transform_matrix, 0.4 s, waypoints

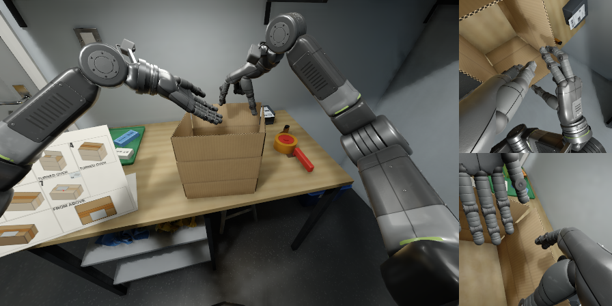R 577 -176 311, 1 0 -100, 76 65 0, 96, tips 15 -12 123, 23 106 124, 6 107 125, -10 40 66, -22 39 60. L 522 -105 412, -1 -97 23, -25 22 94, 30, tips 55 -104 75, 27 -143 97, 4 -154 102, -19 -146 97, -40 -123 85. Base. Head -15 38. Camera 103 -24 557, 72 -20 -66, -25 -97 1
right matrix: -0.645 0.764 0.005 0.577 0.764 0.645 -0.003 -0.176 -0.006 0.002 -1.000 0.311; gripper: 0.096; thumb: 0.015 -0.012 0.123; index: 0.023 0.106 0.124; middle: 0.006 0.107 0.125; ring: -0.010 0.040 0.066; little: -0.022 0.039 0.060
left matrix: 0.969 -0.245 -0.008 0.522 0.048 0.222 -0.974 -0.105 0.241 0.944 0.227 0.412; gripper: 0.030; thumb: 0.055 -0.104 0.075; index: 0.027 -0.143 0.097; middle: 0.004 -0.154 0.102; ring: -0.019 -0.146 0.097; little: -0.040 -0.123 0.085
base: 0.000 0.000 0.000
head: -0.255 0.671

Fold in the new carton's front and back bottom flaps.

right matrix: -0.820 0.573 0.003 0.580 0.573 0.820 -0.002 -0.194 -0.004 0.000 -1.000 0.312; little: -0.021 0.039 0.060
left matrix: 0.969 -0.246 -0.004 0.558 0.052 0.222 -0.974 -0.017 0.240 0.944 0.228 0.416; thumb: 0.056 -0.103 0.074; middle: 0.004 -0.154 0.101; ring: -0.018 -0.145 0.097; little: -0.040 -0.124 0.084
head: -0.255 0.672
